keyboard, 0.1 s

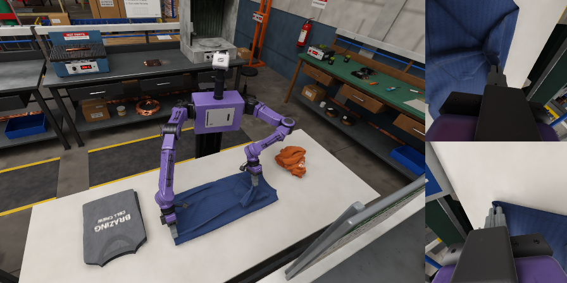R -118 1039 435, 26 79 -55, -35 61 72, 4. L 322 970 719, 20 89 -42, 38 -47 -80, 2. Base. Camera 1909, 5 67 74, 100 -7 0

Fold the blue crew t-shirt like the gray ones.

R> a1 f1 w2 k1 x4 L> a3 f5 w7 k2 l1 x2
